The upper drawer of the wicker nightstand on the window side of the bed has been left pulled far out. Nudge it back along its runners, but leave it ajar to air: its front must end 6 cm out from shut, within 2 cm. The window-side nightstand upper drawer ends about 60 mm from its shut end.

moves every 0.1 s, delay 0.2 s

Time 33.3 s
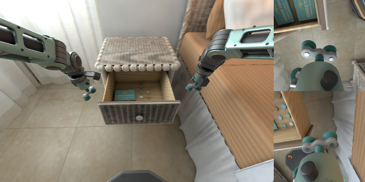C546 R567608360495600505600505506040e593517296 L438609351512599504461508408040e423504290

hold
R496500490502498502500
R491499475506496505500
R485501462511495508500
R478507456513495510500
R472516457514496510500
R469524462514497509500
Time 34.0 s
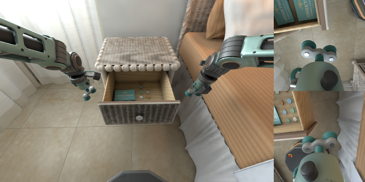C546 R562609349486598515599512513040e602516288 L438609351512599504462508408040e423504290

R467532470515499509500
R465537479516501508500
R466539490516502507500
R468538501516503505500
R474531511514504504500
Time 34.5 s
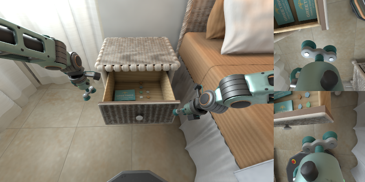C546 R545624333472587540596522519040e612524287 L438609351512599504462508408040e423504290

R481521519512504503500
R490512522510503501500
R496505520508502500500
R499501516505502500500
R499500513
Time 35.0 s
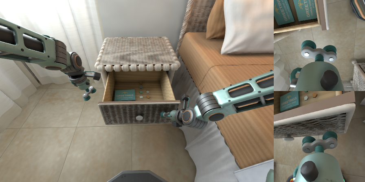C546 R535636340472575560596522518040e603537305 L438609351512599504462508408040e423504289

R500500510501500500500
R500500508
R500500505
R500500503
hold
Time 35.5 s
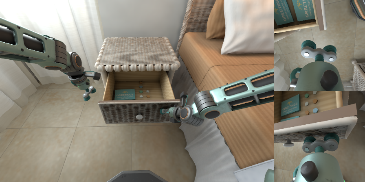C546 R535636345472573563596521518040e602538306 L438609351512599504462508408040e423504290

hold
R500500502
R500500507
R500500513501500500500
R499501521502500499500
R499501528502501499500
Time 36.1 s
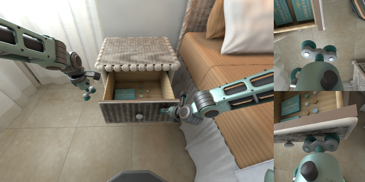C546 R535636347472573563596521518040e602538307 L438609351512599504462508408040e423504290

R499501535503501498500e493506508
R499501539503501498500
R499500541504501498500
R499500541504501498500
R499500542503501498500
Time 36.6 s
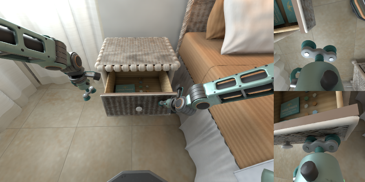C546 R535636362475571566597518517040e598541310 L438609351512599504462508408040e423504290

R499501541503501498500
R499501541504501497500
R499501539503500497500
R499500536503500498500
R499500531503501498500
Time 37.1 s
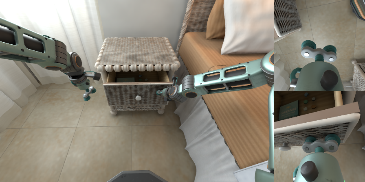C546 R534637383479567571598513516040e591545315 L438609351512599504462508408040e423504290

R499501525
R499501519502500499500
R500500513
R500500508
hold
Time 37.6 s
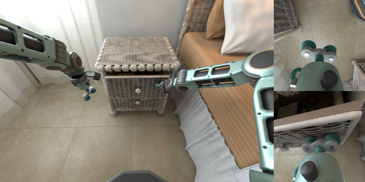C546 R534637398482565574598509516040e585549319 L438609351512599504462508408040e423504290

hold
hold
R500497484499500501500
R501494466497500502500
R502488453496499502500
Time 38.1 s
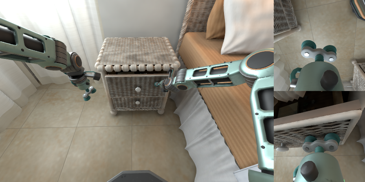C546 R534637400482565574598509516040e584550320 L438609351512599504462508408040e423504290

R501482451496499503500
R501479456496499503500e517475481
R501481466496499502500
R500488480
hold
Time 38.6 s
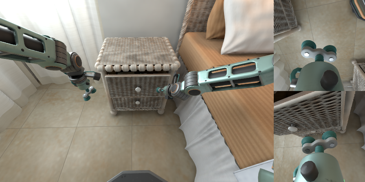C546 R534629377478568570597515517040e594540312 L438609351512599504462508408040e423504290

hold
hold
hold
hold
hold
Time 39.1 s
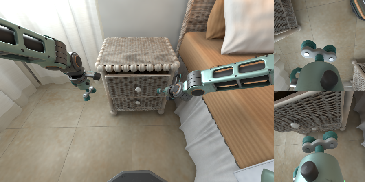C546 R534627374477569569597516517040e595537309 L438609351512599504462508408040e423504290

hold
hold
hold
hold
hold
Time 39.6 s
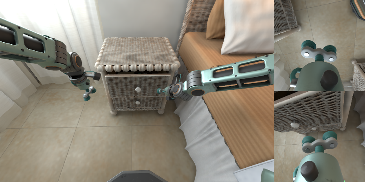C546 R534627374477569569597516517040e595537309 L438609351512599504462508408040e423504290

hold
hold
hold
hold
hold
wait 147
done
